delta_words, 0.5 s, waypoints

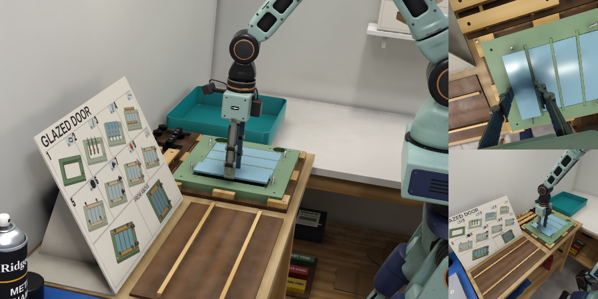R 78 634 1583, 0 100 0, 22 0 97, 52. Base. Camera 1534, 3 35 93, 100 -9 0

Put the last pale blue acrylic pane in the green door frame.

R down 8 close 4 B500500500
